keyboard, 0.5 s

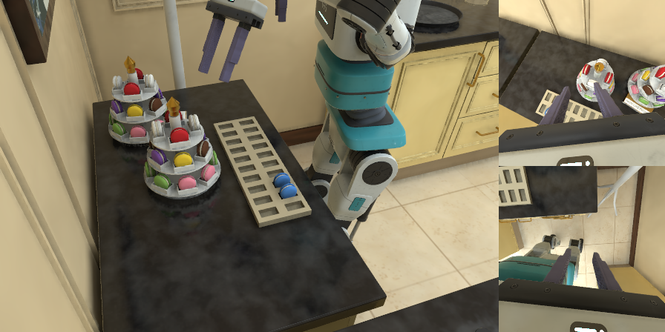R 98 458 1316, 0 100 0, -10 0 99, 50. L -80 413 824, -35 85 -40, -74 0 67, 55. Base. Camera 707, 0 64 77, 100 1 0

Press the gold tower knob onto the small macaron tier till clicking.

esc
